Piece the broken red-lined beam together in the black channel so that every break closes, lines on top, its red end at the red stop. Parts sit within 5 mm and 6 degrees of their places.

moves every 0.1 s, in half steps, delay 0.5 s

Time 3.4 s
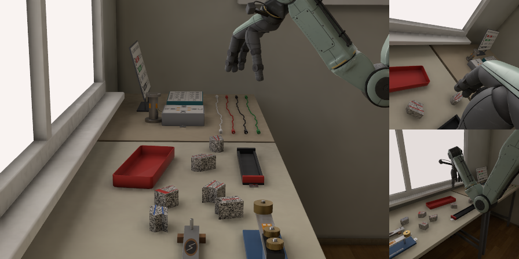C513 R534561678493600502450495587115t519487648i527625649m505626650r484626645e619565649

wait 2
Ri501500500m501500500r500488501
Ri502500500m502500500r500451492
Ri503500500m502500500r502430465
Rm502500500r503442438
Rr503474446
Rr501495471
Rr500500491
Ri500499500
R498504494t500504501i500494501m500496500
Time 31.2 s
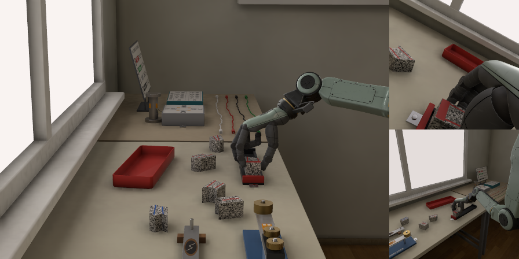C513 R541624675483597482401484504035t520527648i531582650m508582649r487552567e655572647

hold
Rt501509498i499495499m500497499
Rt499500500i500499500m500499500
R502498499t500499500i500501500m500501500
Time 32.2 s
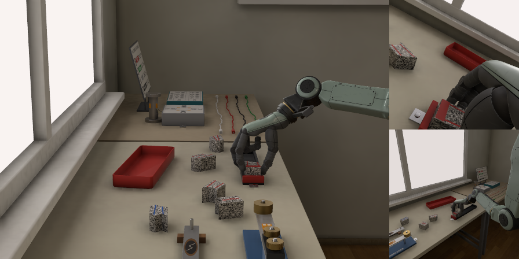C513 R541626674484597482401484504038t519525649i531582650m508583650r487552567e655572646

R476472474508450493500t500496500m500507500r500499506
R474484473508442493500r500499506
R476488472509440495500r500499506
R478490472509440497500r500498505
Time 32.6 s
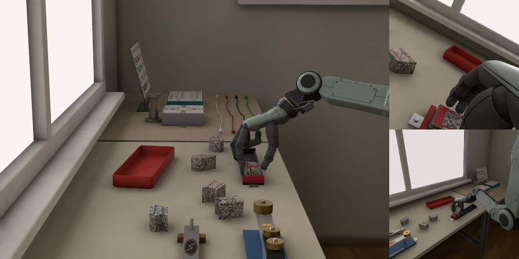C513 R540621673483597482401484503042t520524649i531585650m508585650r487552567e655572646

R477490470509442497500
R477490470509442497500
R478492472510442499500
R480494471511442501500
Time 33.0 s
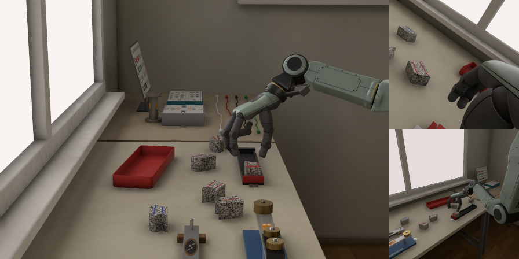C513 R536613668493598483405488470060t520516649i531595650m508595650r487550575e643571653

R479494469511442502500
R479494469510442503500
R481494468510442503500
R481496470508442506500
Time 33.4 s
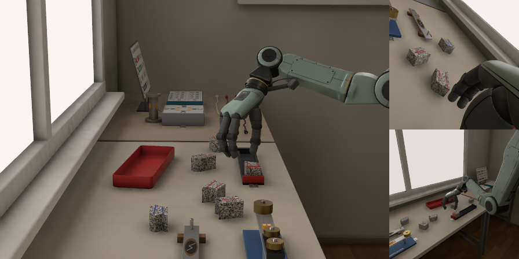C513 R532611662501599490428494431060t520516649i531596650m508595650r487548580e628568658

R481498470508444506500
R481496470507444508500
R481496470507442508500
R482498472507442508500
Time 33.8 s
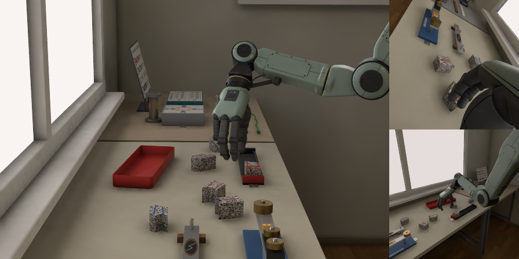C513 R528610656502600500465500406060t520516649i531596650m508595650r487548580e613562660

R480498473506444511500
R480500473504444511500
R482500472501442510500
R482500472501442510500
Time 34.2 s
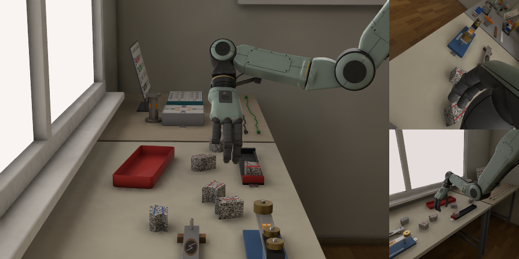C513 R523609650496600506509506401060t520516649i531596650m508595650r487548580e601556658

R482502472500444513500
R480504473499450511500
R482506477499458509500
R485508480500472506500
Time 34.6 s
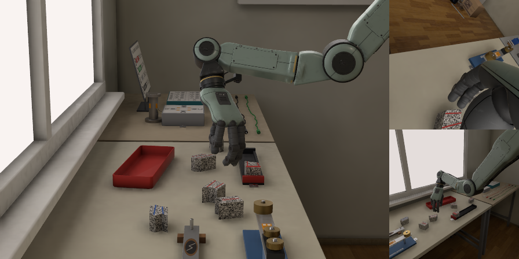C513 R518609644485599506550513414060t520516649i531596650m508595650r487548580e593550654

R490512484499486503500
R493506492
R497502499500498500500
hold
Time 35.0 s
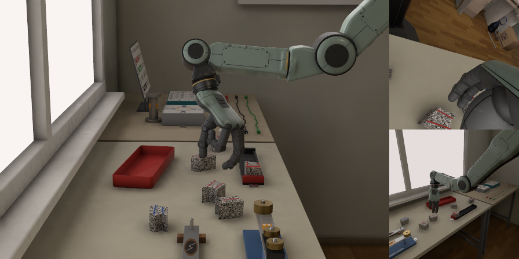C513 R514610637476597498580518442060t520516649i531596650m508595650r487548580e586545649

hold
R504508499
R510522499
R515540499
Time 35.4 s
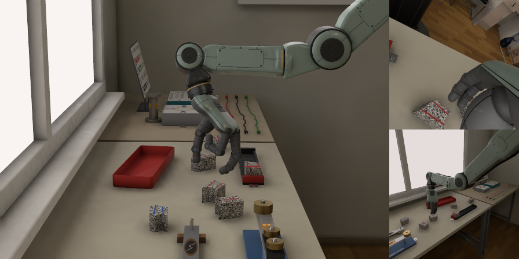C513 R511612633474596493586520454060t520516649i531596650m508595650r487548580e583542647

R514552497
R509550497
R503540495
R499528496
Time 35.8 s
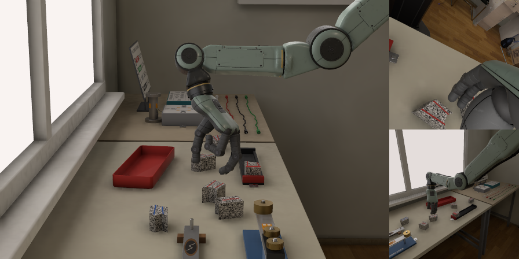C513 R512612633474596493587520454060t520516649i531596650m508595650r487548580e583542647

R499520498
R499510498
R500502500
hold
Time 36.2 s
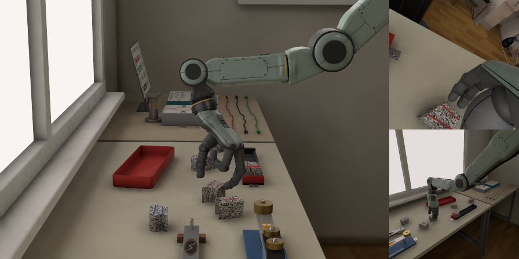C513 R514623633474596493587520454060t520516649i531596650m508595650r487548580e584543646

hold
Rt500502500i499498500m500498500
Rt500506500i499494500m500495500
Rt500509500i500491500m500491500
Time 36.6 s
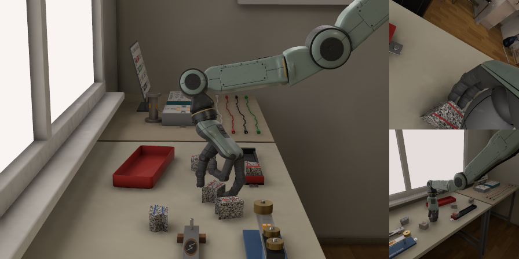C513 R514627632474596494587520454060t520516649i531596650m508595650r487548580e582541646

Rt500510500i500489500m500490500
Rt500511500i500489500m500489500
Rt500510500i500496500m500489500
Rt500501499i500497499m500499499
Rt501508498i499495498m500498498r500501498
